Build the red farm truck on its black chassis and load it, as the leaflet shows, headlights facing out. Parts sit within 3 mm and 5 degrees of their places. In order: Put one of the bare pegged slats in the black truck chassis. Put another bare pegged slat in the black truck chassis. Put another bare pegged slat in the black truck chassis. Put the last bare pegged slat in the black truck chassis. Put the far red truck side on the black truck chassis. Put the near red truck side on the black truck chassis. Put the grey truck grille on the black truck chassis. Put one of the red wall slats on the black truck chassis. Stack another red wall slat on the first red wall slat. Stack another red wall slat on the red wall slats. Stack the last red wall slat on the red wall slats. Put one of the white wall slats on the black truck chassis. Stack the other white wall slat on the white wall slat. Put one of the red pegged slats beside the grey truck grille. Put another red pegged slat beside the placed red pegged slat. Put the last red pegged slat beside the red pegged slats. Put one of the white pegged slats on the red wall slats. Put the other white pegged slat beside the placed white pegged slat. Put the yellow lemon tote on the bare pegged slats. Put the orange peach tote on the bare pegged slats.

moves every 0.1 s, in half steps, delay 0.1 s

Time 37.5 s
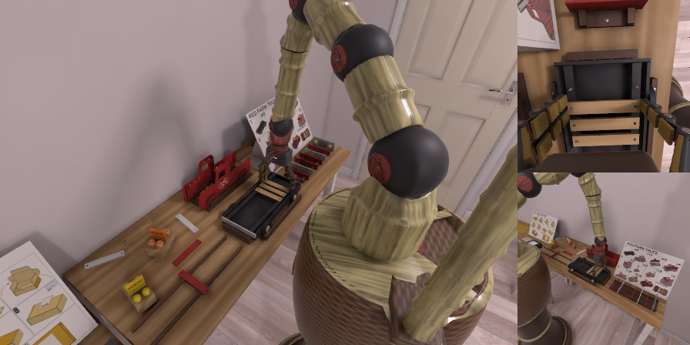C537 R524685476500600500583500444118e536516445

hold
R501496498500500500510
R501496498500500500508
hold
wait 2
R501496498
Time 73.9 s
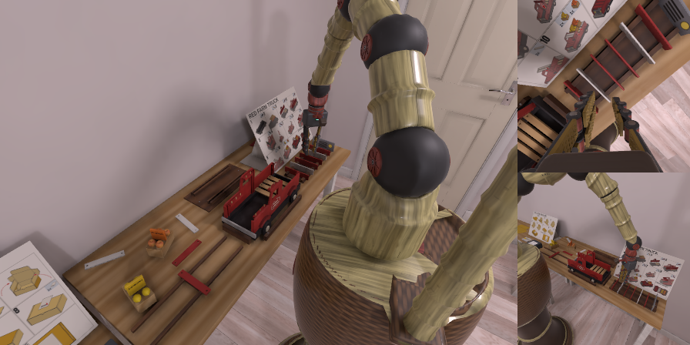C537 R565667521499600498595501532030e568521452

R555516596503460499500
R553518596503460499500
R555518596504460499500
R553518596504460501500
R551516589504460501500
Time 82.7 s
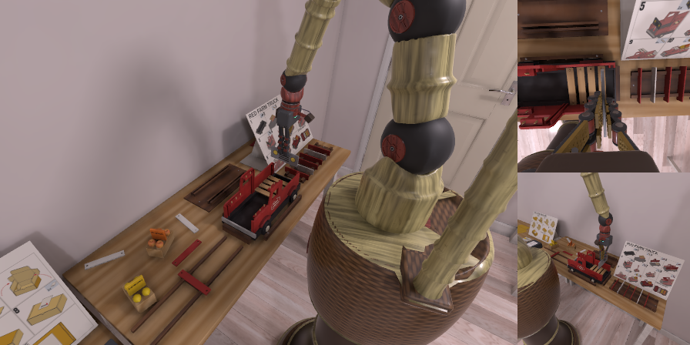C537 R526644478497600503556499583004e553484426

R433466403499500502500
R432470405
R431478403499500504500
R431488403
R431498403
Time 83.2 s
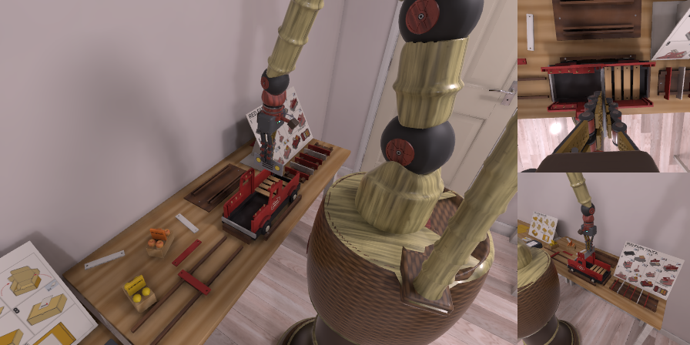C537 R509638453496600504556499583004e546478410

R434522406e446510472
R436542411499500504500e433524484
R441556415e428534489
R445558423e429538485
R458552440e437538492
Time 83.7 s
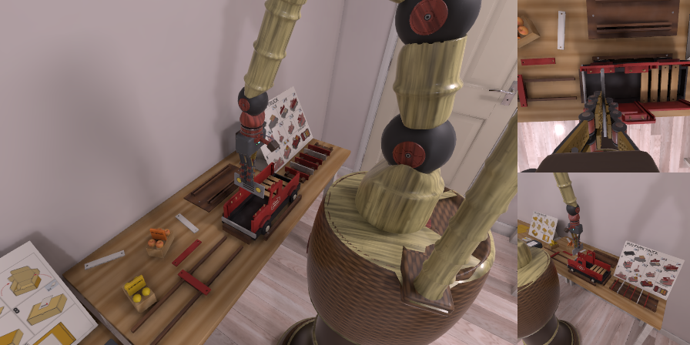C537 R494647431495600504556499583004e531483403

R474542461
R487524483
R498508495
R502498501501500503500
hold
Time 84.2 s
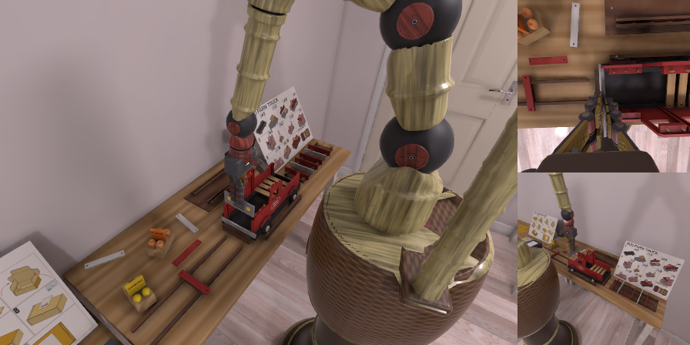C537 R488655424494600504556500583004e525487403

hold
hold
hold
hold
R501496503
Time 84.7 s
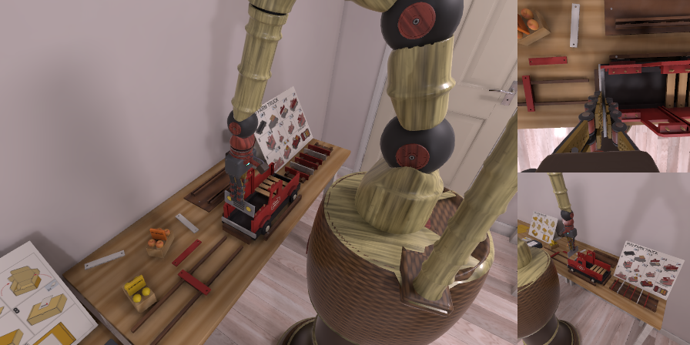C537 R488655424494600504556500583004e525488403

hold
hold
R502498501
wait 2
R514480516
R528460534
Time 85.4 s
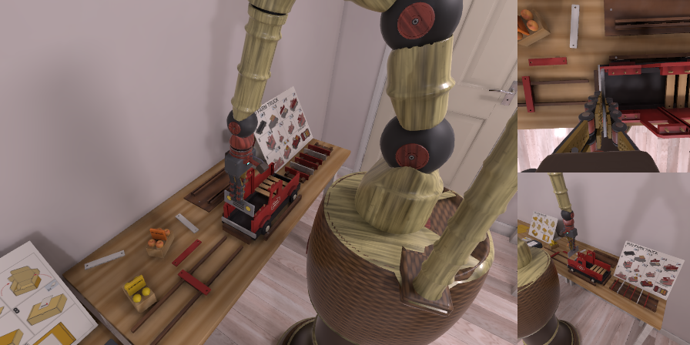C537 R488655424494600504556500583004e526487403

R544442556498500499500
R555438571
R558438581
R559444583
R562462586501500496500
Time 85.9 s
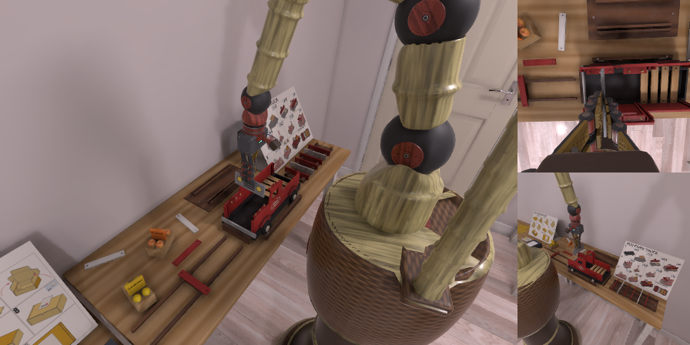C537 R500641440493600503556501583004e543478407

R565482590
R567502592
R569512593501500496500
R569520593
R567526590501500496500
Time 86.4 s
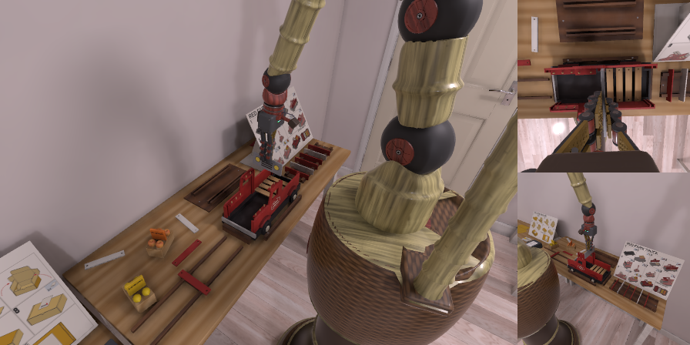C537 R516639463494600502556501583004e551480419

R568528588
R566528588501502496500
R566528588
R566530588
R568530588501500498500
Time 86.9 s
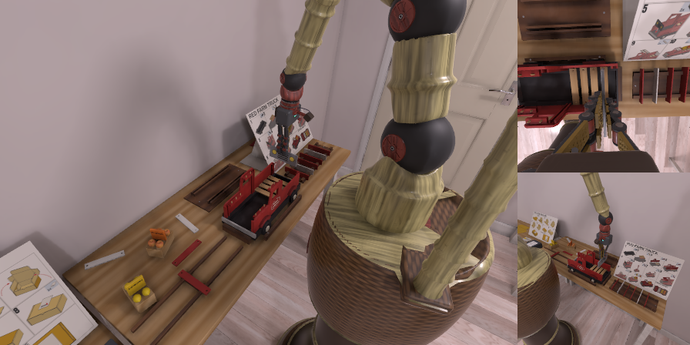C537 R532647486496600502556501583004e557489436

R568528588
R566528588501500496500
R565528590
R566528588
R566528588501500498500
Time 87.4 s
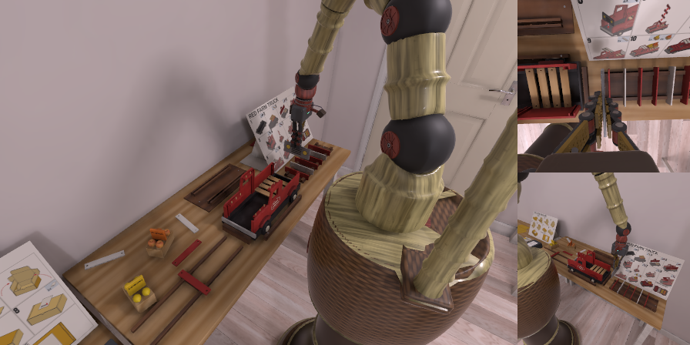C537 R548654509497600501556501583004e565501451

R566528588
R565528590
R566528588
R564528587501500496500
R564528587
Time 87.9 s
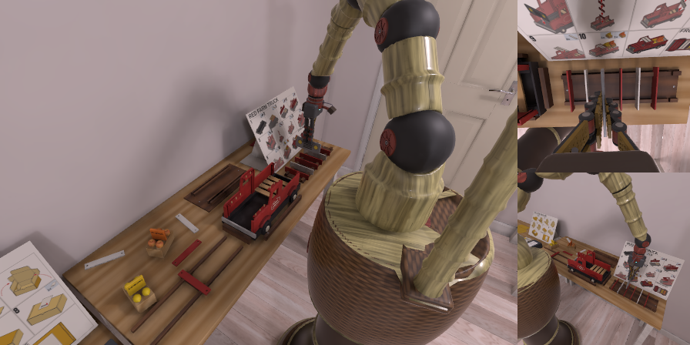C537 R565662532497600500556501583004e574516464

R564526589
R564526587
R567528586
R565528585
R559526579501502496500
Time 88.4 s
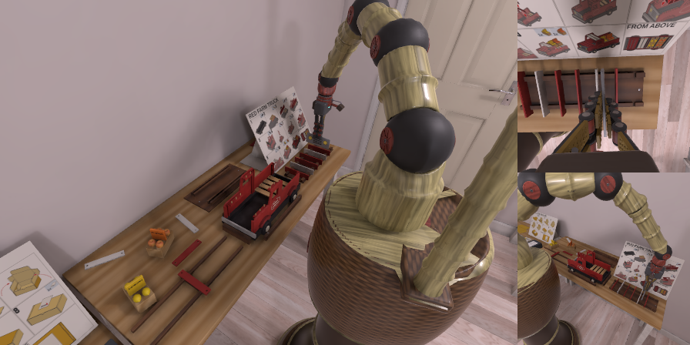C537 R581670555499600499556501583004e583535475

R545528559
R528528535
R512518515
R505502504
hold
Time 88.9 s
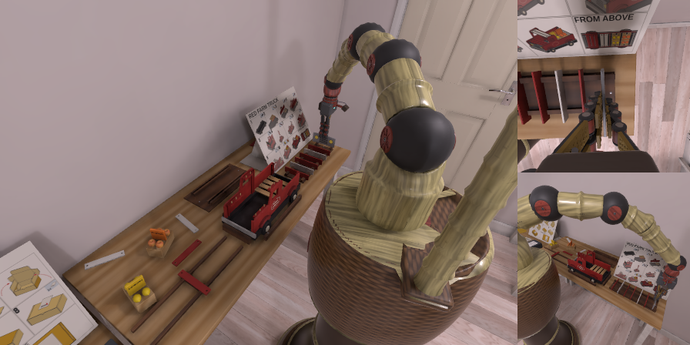C537 R589677567500600500557500582004e586548479

hold
hold
hold
hold
R500496494
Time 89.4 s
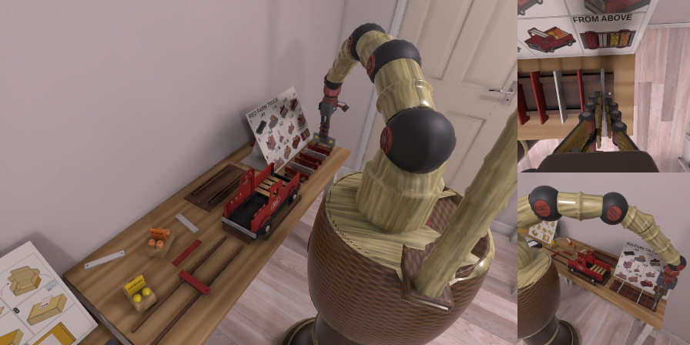C537 R589676567500600500557500582004e586548479

hold
hold
hold
hold
R501504496
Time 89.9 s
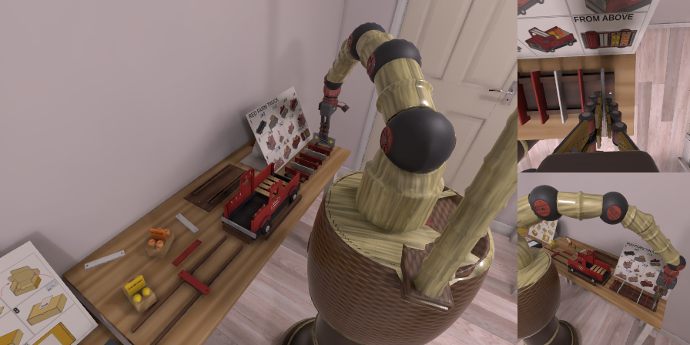C537 R589676566500600500557500582004e586548479

R501512496
R501516496
R501514498
R501512498
R501512496
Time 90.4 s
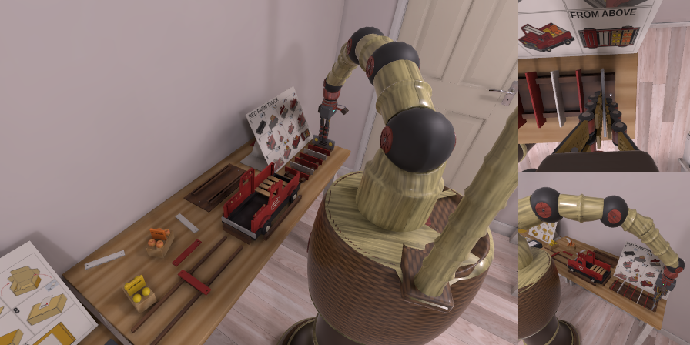C537 R589681567500600500557500582004e586551479

R501508496
hold
hold
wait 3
R501494496
hold
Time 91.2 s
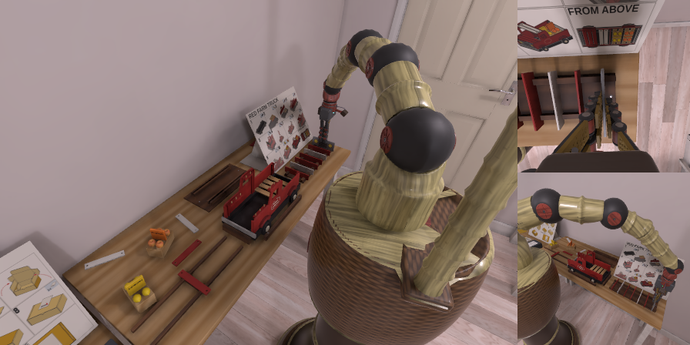C537 R589682566500600500557500582004e586552480

hold
hold
R501496496500500500516
hold
hold
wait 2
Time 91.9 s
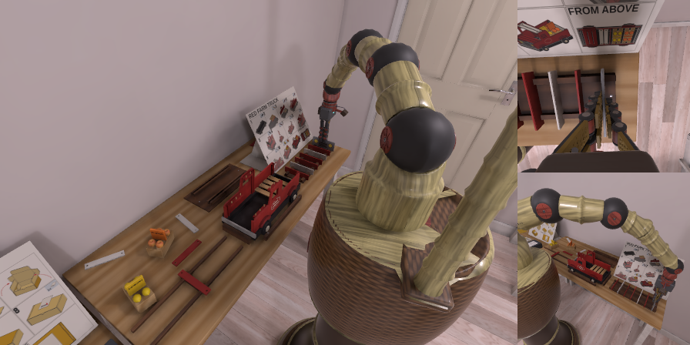C537 R589682566500600500557500582006e586552479

hold
hold
hold
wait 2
R501484496
R501472496
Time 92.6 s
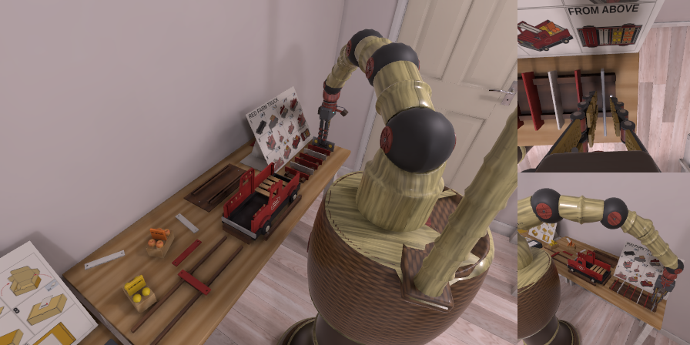C537 R589682566500600500557500582022e586552479

R501466498
R501472496
R501480496
R501490496
hold
